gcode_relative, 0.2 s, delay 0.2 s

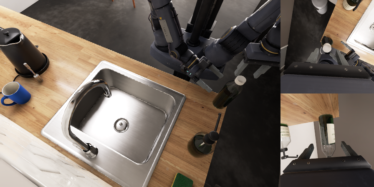R 321 187 1031, 22 94 -27, -97 23 1, 94. L 338 260 1162, 0 0 -100, 34 -94 0, 58. Camera 844 84 1635, -44 -24 -86, -47 88 0

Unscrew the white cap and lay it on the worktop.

T1 G91 G1 X-0.5 Y0.8 Z0.2
